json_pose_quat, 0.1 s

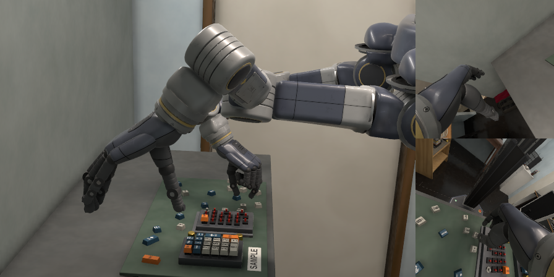R 398 -107 65, 1 0 -100, -97 23 -1, 11, tips 15 28 124, 15 66 125, 7 44 74, -10 40 66, -22 39 60. L 523 481 287, 0 0 -100, -100 0 0, 96, tips 15 12 123, 21 -106 124, 4 -106 125, -13 -107 122, -28 -104 102. Base. Camera 344 1189 607, 11 -95 -30, -99 -12 2
{"right": {"position": [0.398, -0.107, 0.065], "rotation": [0.003, -0.621, 0.784, -0.003], "gripper": 0.011, "thumb": [0.015, 0.028, 0.124], "index": [0.015, 0.066, 0.125], "middle": [0.007, 0.044, 0.074], "ring": [-0.010, 0.040, 0.066], "little": [-0.022, 0.039, 0.060]}, "left": {"position": [0.523, 0.481, 0.287], "rotation": [0.001, 0.707, -0.707, -0.001], "gripper": 0.096, "thumb": [0.015, 0.012, 0.123], "index": [0.021, -0.106, 0.124], "middle": [0.004, -0.106, 0.125], "ring": [-0.013, -0.107, 0.122], "little": [-0.028, -0.104, 0.102]}, "base": [0.000, 0.000, 0.000]}

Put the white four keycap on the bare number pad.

{"right": {"position": [0.376, -0.134, 0.064], "rotation": [-0.001, -0.742, 0.671, 0.001], "index": [0.015, 0.065, 0.125], "middle": [0.007, 0.043, 0.074], "little": [-0.021, 0.039, 0.059]}}
